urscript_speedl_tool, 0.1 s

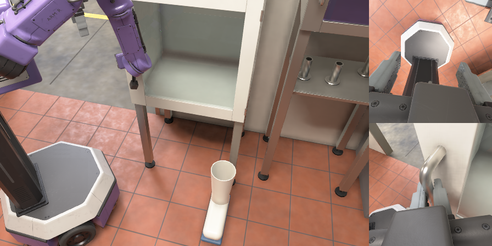R -232 664 987, -35 45 82, 92 1 39, 14. L -363 526 968, 1 100 0, 46 0 -89, 94. Camera 1449, -1 72 69, 100 2 0

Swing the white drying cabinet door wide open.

speedl(in_tool([-0.052, -0.070, -0.104, 0.17, 0.00, -0.09]), a=5) # right
rq_move(255) # right
speedl(in_tool([0.000, 0.000, 0.000, 0.00, 0.00, 0.00]), a=5) # left
rq_move(0) # left
